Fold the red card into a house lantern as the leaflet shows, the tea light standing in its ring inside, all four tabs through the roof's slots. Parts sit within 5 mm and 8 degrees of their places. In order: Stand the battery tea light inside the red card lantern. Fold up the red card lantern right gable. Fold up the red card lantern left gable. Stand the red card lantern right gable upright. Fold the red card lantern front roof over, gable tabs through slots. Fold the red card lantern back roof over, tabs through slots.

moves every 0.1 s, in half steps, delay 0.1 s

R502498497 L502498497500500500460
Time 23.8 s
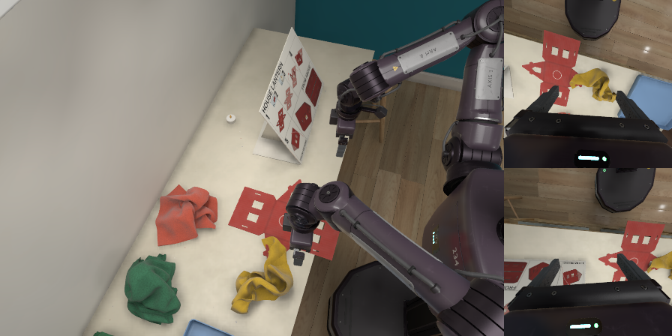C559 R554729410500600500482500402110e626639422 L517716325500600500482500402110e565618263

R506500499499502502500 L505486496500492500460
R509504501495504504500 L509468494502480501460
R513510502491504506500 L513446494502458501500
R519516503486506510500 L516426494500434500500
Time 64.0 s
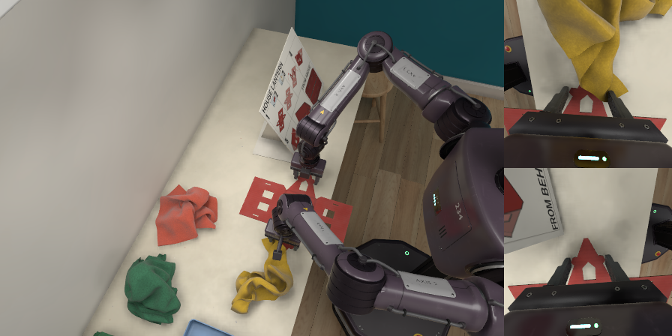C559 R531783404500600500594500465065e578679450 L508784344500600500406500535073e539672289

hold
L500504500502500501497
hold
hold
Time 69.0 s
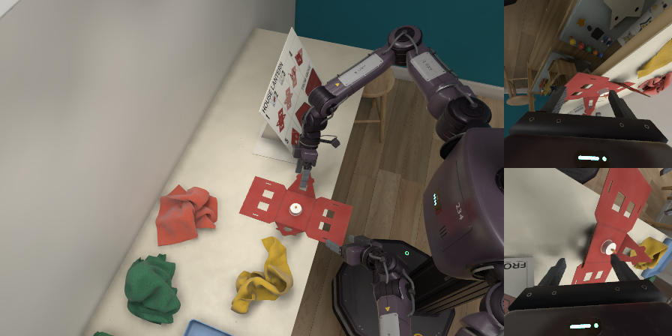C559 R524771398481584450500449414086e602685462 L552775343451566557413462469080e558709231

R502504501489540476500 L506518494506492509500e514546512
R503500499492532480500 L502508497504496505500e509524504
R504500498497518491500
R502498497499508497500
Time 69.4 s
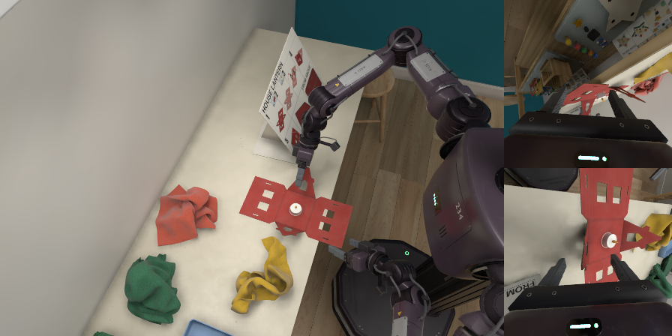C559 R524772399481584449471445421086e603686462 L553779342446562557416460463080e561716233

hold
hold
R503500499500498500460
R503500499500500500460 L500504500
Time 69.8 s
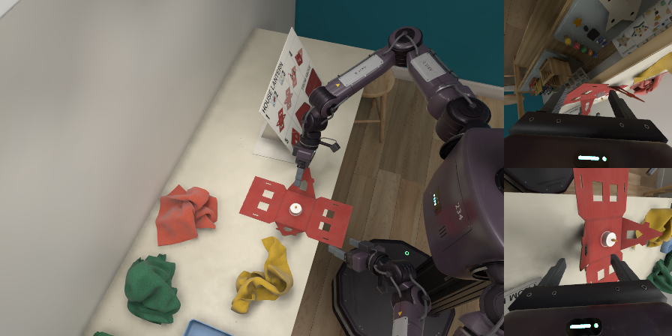C559 R524772398480584449469445422086e603686462 L553779342446562557416460463080e560716233

R501498498500500500460 L500508500e510508495
R501498498 L498510499e517512492
R502498497500500500460 L497514498e514510493
R504500498500500500460 L496516499e510508495
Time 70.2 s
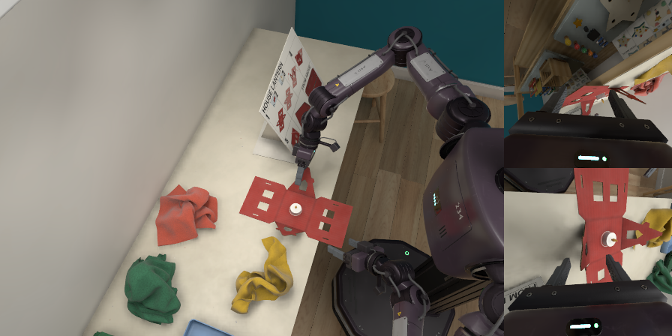C559 R524772398480584449469445422053e603686462 L553781342445562557416460463080e563718232

R503498499499500502460 L496514499500502500500e510506495
R501498498500502500460 L494508501e510506495
R502498497500500500460 L492504502e509506497
R501498498500500500461 L489500502
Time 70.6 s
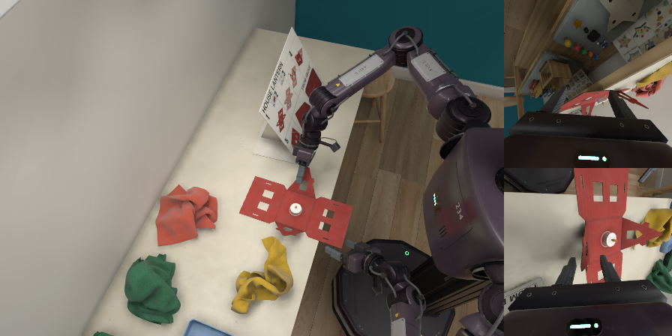C559 R524772398480583449469445423032e603686462 L551784343446562557416460464080e565720231

L489498502
R501500498502500501500 L492496502
L494494501
R502500497504500498500 L497486501504496498500
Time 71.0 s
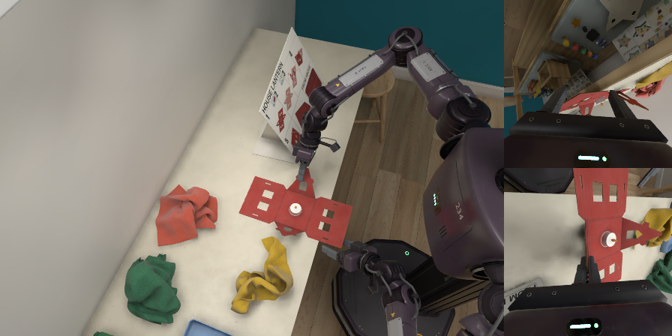C559 R524772398480583449469445422002e603686462 L548783343446562557416460464080e565719230

R501502496507500497500 L498476499510494495500
R502500494509500497500 L497466498517492489500
R500500493513500494500 L492458497520490487500
R499500490519500493500 L486450500524488485500
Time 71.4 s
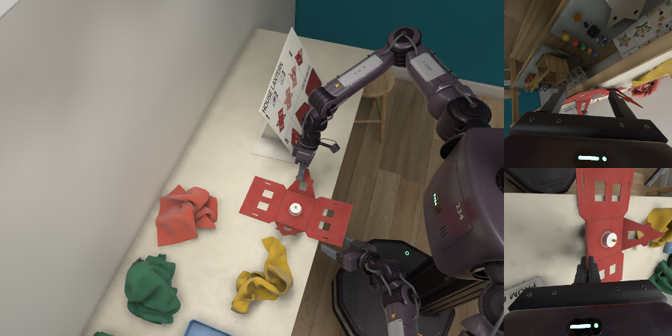C559 R524771398481586453468450420002e600685461 L547777343447560560416469456080e567716226

R499500490522500493500 L477448502527488484500
R499500490522498493500 L468450501528486483500e504466479
R499500490523498491500 L461454501528486483500
R498500489524498489500 L452468504528486483500
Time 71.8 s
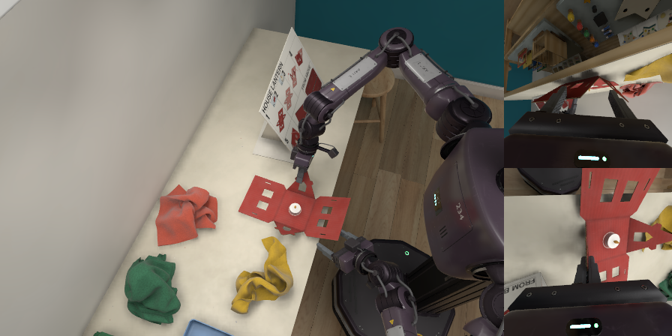C559 R523770396486593467465464413002e591683457 L541767344448554566418490444080e568710222

R499500487524500489500 L447486508528486483500
R499500487523500491500 L446498513528486483500
R500502488522498493500e446484462 L450506515528486483500
R499502490520498492500 L453508517528486483500e485514519
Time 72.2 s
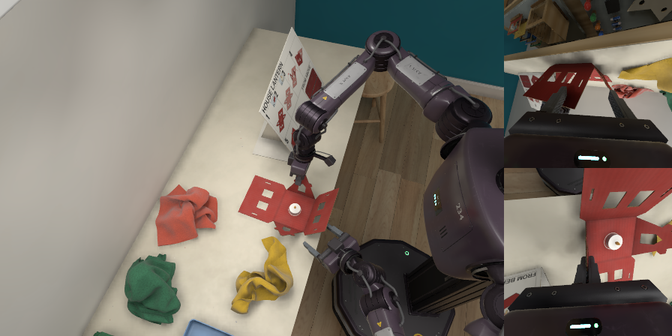C559 R522770393493598483463482409002e579680451 L530764346447547571425514435080e567711223

R501502491520498492500 L459510519526488486500
R501502491516498494500 L464506519519490489500
R502502494513498494500 L470502521512494493500
R503502495509498497500 L484492532503500502500
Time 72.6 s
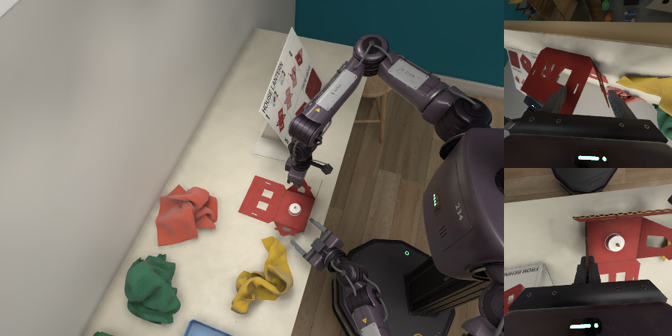C559 R521769392499600497463496407002e570678444 L520766351446540574433533433080e564714227

L495484540496504509500
R504502498501500498500 L505480544491506511500
L509478544490506512500e471500534
L510484535493504510500e476502530
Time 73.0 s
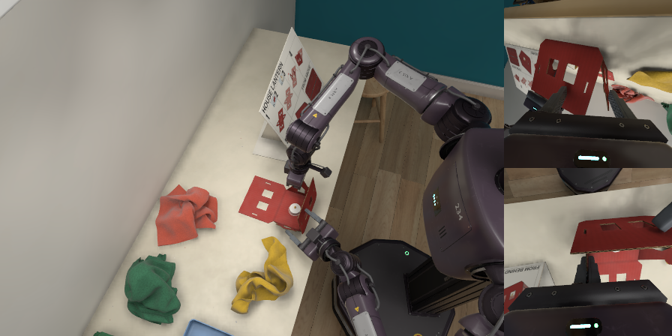C559 R521769391500600500463500407002e569677442 L519763360446539574429526435080e559715234

L508494524497502505500e486506522
L506500513e493506514
L505500508e495502508
hold
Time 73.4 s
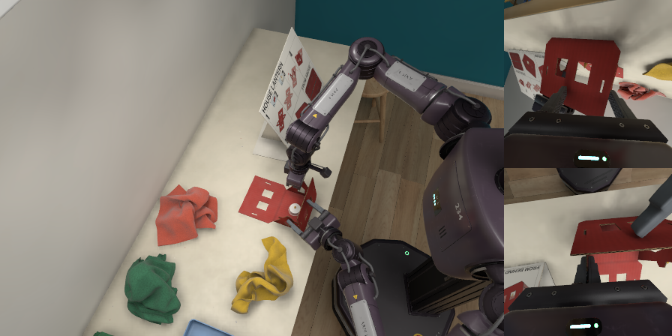C559 R521769391500600500463500407002e569677442 L521762364446539574427522435080e557716237

hold
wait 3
L500500500
L497500501
L493500500
